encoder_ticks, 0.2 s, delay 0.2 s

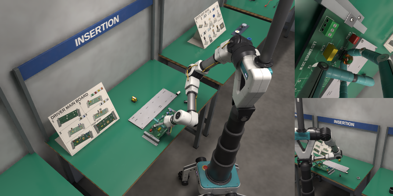R joints 31 27 -89 104 -2 -101 121, 474 -133 51, 50 -41 -76, 59 -48 65, 43, tips 0 53 154, 14 7 202, -13 7 202. Torso joints 525. Base. Camera 579 1031 1513, -3 -70 -71, -100 4 0
2404,2359,1038,3231,2025,901,3422,43,0,53,154,14,7,202,-13,7,202,525,0,0,2048

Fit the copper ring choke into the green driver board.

2400,2376,1046,3245,2031,927,3422,28,0,53,154,8,5,200,-7,6,200,525,0,0,2048
